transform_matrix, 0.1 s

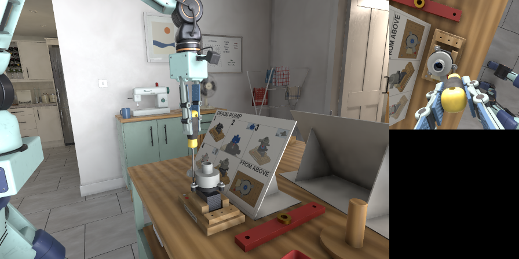R 508 -128 271, 0 0 -100, -81 -59 0, 31. Base. Camera 287 -657 374, 39 90 -20, 91 -40 -4
matrix: 0.589 -0.808 -0.003 0.508 -0.808 -0.589 -0.003 -0.128 0.001 0.004 -1.000 0.271; gripper: 0.031
base: 0.000 0.000 0.000

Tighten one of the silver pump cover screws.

matrix: 0.908 -0.420 -0.001 0.509 -0.420 -0.908 0.001 -0.127 -0.001 -0.001 -1.000 0.270; gripper: 0.022
